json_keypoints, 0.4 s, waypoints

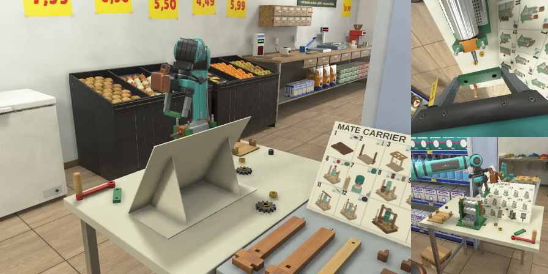R 693 -404 1079, 10 -27 -96, 94 35 0, 92. Base. Camera 1889 -863 1401, -85 42 -31, 44 90 0
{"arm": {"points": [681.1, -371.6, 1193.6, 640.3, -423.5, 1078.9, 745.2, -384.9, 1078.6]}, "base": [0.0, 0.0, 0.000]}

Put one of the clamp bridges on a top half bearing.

{"arm": {"points": [654.4, -326.7, 1177.9, 618.7, -377.0, 1063.2, 713.7, -341.1, 1062.8]}, "base": [0.0, 0.1, 0.000]}
